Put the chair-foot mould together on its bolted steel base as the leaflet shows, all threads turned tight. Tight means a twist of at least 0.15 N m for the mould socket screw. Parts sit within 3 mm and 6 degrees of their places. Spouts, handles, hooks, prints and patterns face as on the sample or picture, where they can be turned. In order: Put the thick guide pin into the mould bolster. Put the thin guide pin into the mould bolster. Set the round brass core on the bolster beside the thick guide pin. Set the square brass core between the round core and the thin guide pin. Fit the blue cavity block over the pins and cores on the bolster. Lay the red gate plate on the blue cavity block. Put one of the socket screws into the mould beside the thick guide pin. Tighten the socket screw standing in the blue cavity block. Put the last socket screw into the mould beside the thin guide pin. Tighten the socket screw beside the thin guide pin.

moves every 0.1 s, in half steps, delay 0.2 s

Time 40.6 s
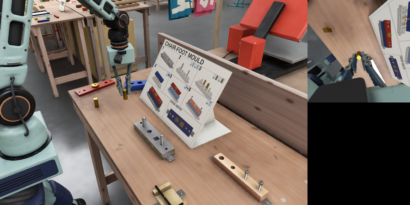C532 R470621469500600501596500528016e423500414

R559490412
R560504414
R556522421
R542550441
R525570465
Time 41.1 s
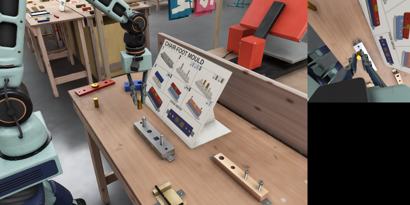C532 R486620445500600501596500528016e427500408

R512564484
R504546496
R500522500
hold
hold
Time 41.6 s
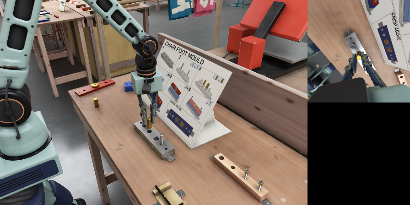C532 R492634438499600500596500528016e435503410

hold
hold
R500502500
R499504499
R499504499
R500504500
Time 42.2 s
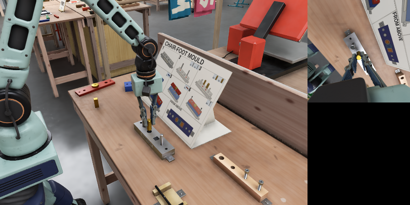C532 R491635438500600501596500528016e436503411

R500506500
R500508500
R500510500
R500510500
R500512500
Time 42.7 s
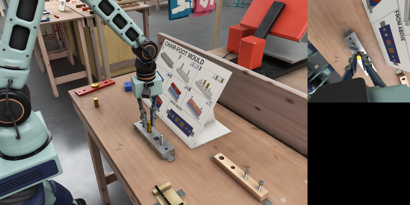C532 R491637438500600500596500528016e437504411

R499516499
R499518499
R500518500
R500514500
R500510500
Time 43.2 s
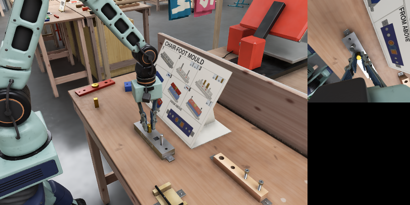C532 R491641438500600501596500528016e440506412

R500506500
hold
hold
R500508500
R500512500
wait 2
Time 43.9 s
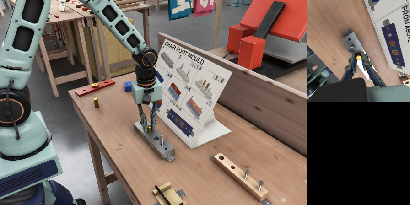C532 R491642438500600501596500528016e440506413

R500508500
R500504500501500501511
hold
R501502499
hold
R500498500
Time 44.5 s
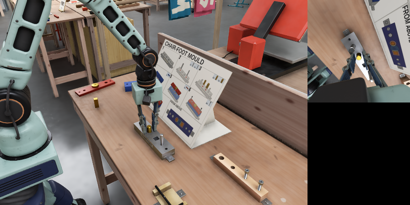C532 R491643438500600501596500528028e441506412

hold
hold
hold
R500478500
R499452501500500500506
R493430507
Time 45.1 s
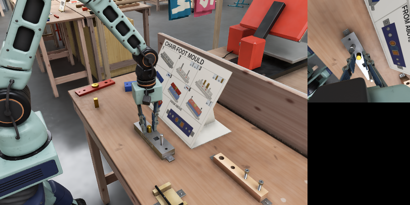C532 R491641438500600501596500528028e439505412

R482424516
R459438538
R435462562499502499500
R423480575
R420490576
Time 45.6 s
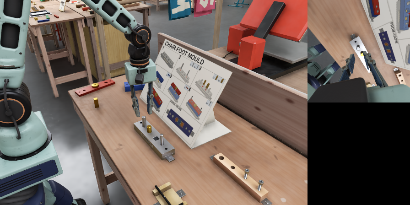C532 R482624446501600501596499527034e425499409

R420496576
R420502576500502503500
R421506574
R420508576
R420512576
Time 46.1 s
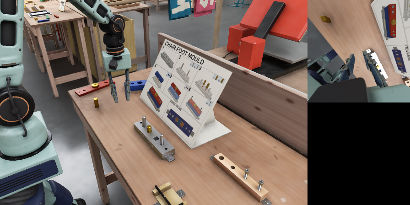C532 R462623465501600500597499526034e419498411

R418516577
R420518576
R423522575500502500500
R427532568e493520557
R436540558
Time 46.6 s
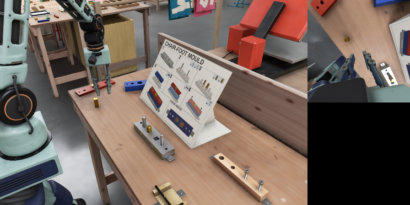C532 R438628488501600499597499525034e418502424

R459540538
R483534517
R497520506
hold
hold
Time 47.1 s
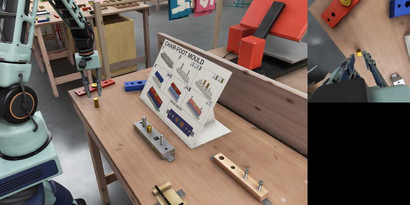C532 R428637497501600499597499525034e418506435

R500500500
R500504500
R503516497501504501500
R504530496501506501500
R503534494
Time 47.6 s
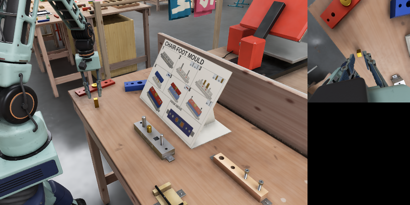C532 R428638497500600500597500524034e418507436

R500528497500502500500
R499516499
hold
hold
R500500500500500500466
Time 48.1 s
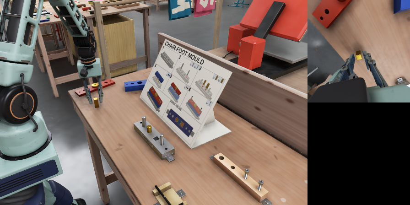C532 R429644496500600500598500522034e420509439

hold
hold
hold
hold
hold
hold
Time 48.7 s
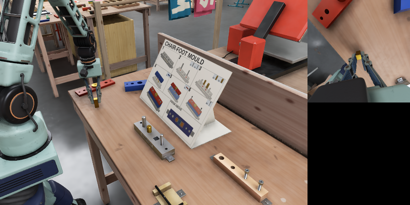C532 R429644496500600500598500522017e420509439

hold
R503482497
R510464493500498500500
R528450474500494500500
R548448452500492500500
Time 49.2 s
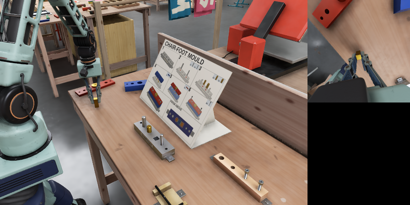C532 R429642496500600500597500522017e419507436

R562454438500492500500
R568464429500492500500
R570470429499492499500
R572470427497492500500
R572472427497490500500
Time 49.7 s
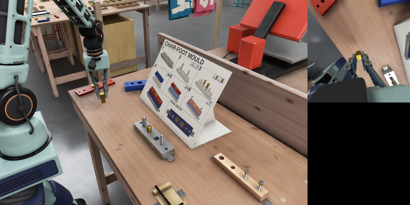C532 R444630481500600501596500529017e419500419

R573474429499490499500
R570476429499490499500
R572478427499490499500
R573486426500490500500
R573494426500490500500
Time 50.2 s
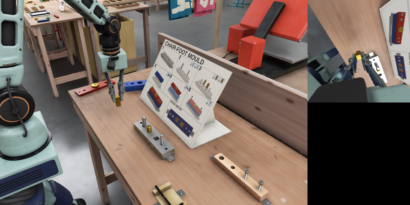C532 R464623461500600500592500538017e419498409

R573500426499492499500
R575506425499492499500
R572514427499492499500
R570522429499492499500
R564536439499492499500
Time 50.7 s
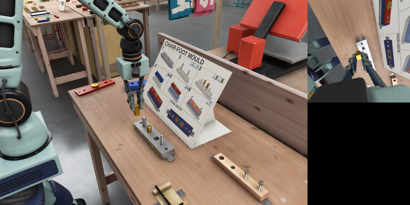C532 R484622440499600501589500546017e426499406

R551550449499494499500
R529548470499496499500
R512536487500498497500
R503518497
hold
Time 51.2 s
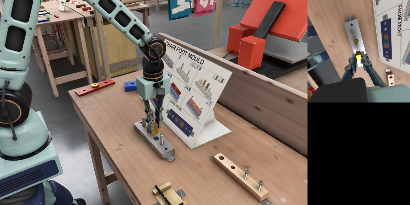C532 R498633427499600500586501551017e438504406

R499500501
hold
hold
hold
R500502500
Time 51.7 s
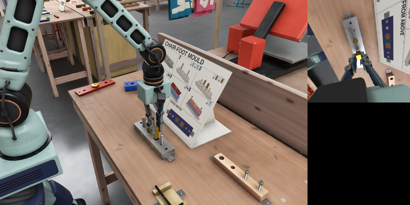C532 R498635427500600500586500551017e439504406

R501506501501498501500
R501508501
R500508500500500500500
R500508500
R500510500
R500514500
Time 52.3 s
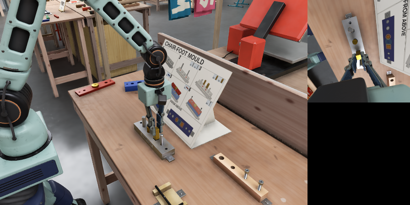C532 R498637427500600501586500551017e440505406

R500518500
R500518500
R499516501e509506511
R499514501
R500510500
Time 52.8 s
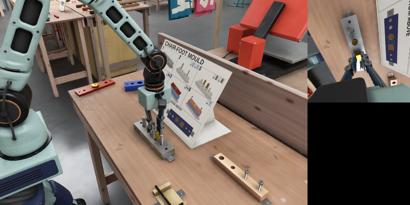C532 R498641427500600501586500551017e443507408

R500510500
hold
hold
R500506500
R500502500500500500511
hold
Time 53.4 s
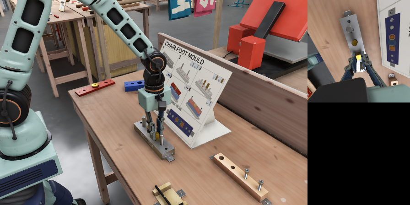C532 R498642427500600500586500551017e443507408

hold
hold
R500498500
hold
hold
hold
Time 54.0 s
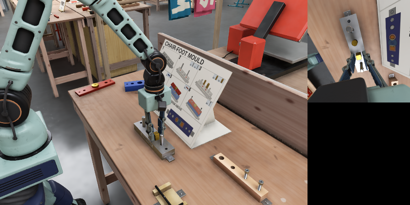C532 R498642427500600500586500551028e443507408

R500478500
R499452501500502500540
R497432509500508500540
R495424520500518500540
R488436541500528500535
R482454563500534500500
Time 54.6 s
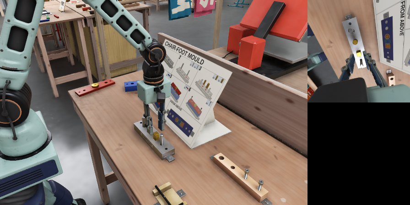C532 R497633428500600501587500549039e437503407

R478470578499536501500
R475478587499538501500
R473488590501538501500
R471492591501538501500
R471494591500538500500
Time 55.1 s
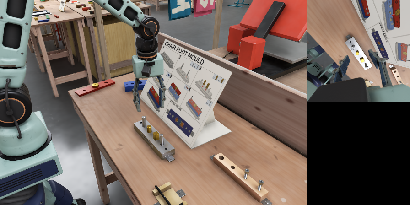C532 R492620448500600500599500516074e429501412

R473498593500536500500
R473500593503536500500
R471500594503538500500
R470500596500538500500
R470504596500538500500
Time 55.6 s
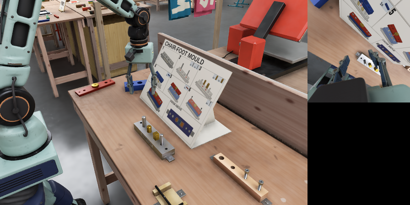C532 R484619473500600500598500481074e430504423

R470506593501538499500
R470504593503538500500
R473504593503536500500
R475508593500538500500
R478510592500538500500
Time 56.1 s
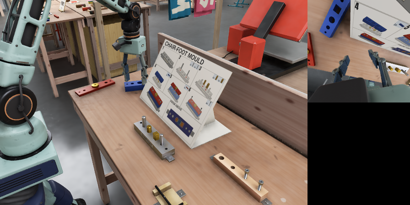C532 R475619499500600500585500447074e429511438

R482510588503536500500
R487512587503538500500
R494516582501538499500
R505524576501536499500
R519528567503536500500
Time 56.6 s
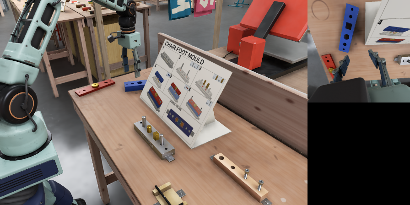C532 R470622524500600500560500420074e429525455

R539538551503536500500
R552546538501532499500
R550550526501530499500
R539550517503528500500
R521540509503522500500
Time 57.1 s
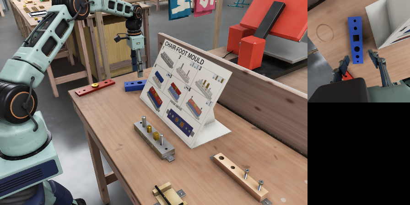C532 R479632539500600499531499405074e436545467

R510528504501514499500
R504514501
R500504500500502500500
hold
R500500500
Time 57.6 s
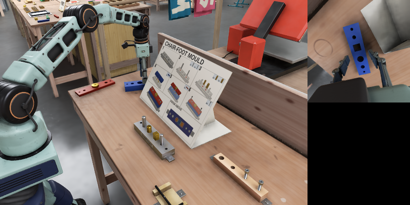C532 R483640541500600500517500401074e438550469

R500504500
R503520500
R503536500
R501540499
R500532500501500499500
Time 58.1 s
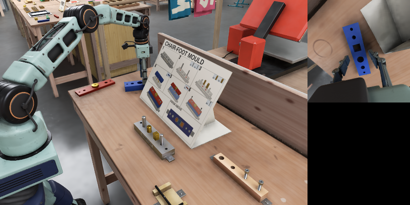C532 R483642541500600500517500401074e438551469

R500520500
hold
hold
R500498500500500500460
R500500500500500500460
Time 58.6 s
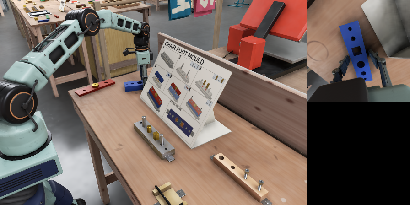C532 R483649541500600500517500401074e438554470

R500500500500500500460
R500500500500500500460
R500500500500500500490
R500500500500500500490
R500500500500500500490
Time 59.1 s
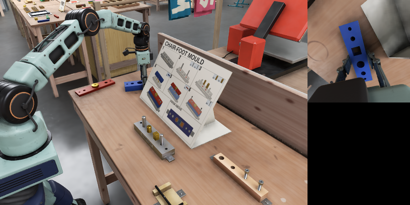C532 R483649541500600500517500401054e438554470

hold
hold
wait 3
R496482499
R486464498500502500500
R459446494500508500500
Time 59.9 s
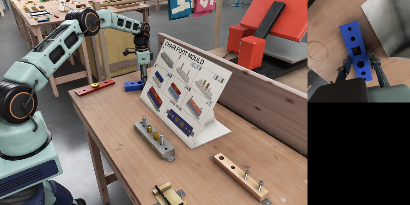C532 R483649541500600500517500401053e438554470

R430438489500512500500
R409446488500516500500
R401460483500518500500
R399472473500522500500
R406472463500524500500
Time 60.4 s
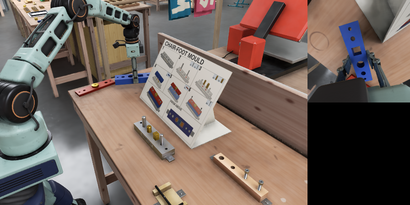C532 R467637538500600501506501400053e425535465

R426472438499528501500
R453474416499530501500e455436449
R483478401499532501500
R505480397499530501500
R524484399499526501500
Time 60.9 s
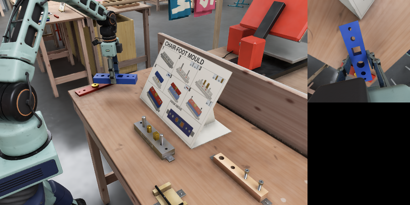C532 R447631522501600501480501402053e411517452

R536488399499526501500
R540490400497524500500
R541488401497524500500
R541488404500524500500
R543490403499524499500
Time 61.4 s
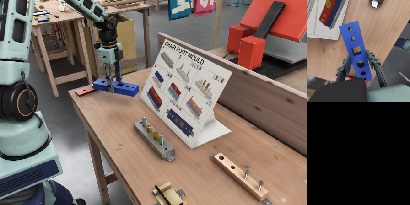C532 R455629494500600501456501410053e412506437

R540490403497524500500
R540490403497524500500
R541490401500526500500
R540490403500526500500
R539492401499526499500
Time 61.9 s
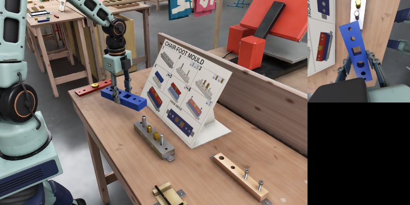C532 R466627467500600500436500424053e414501424

R539492401497526500500
R536492404499526501500
R533492413499524499500
R525494433499518499500
R516494460499512499500
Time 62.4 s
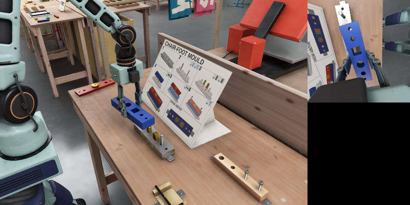C532 R476626443500600501420500440053e416499416

R508496483
R501496496
hold
hold
R518496501
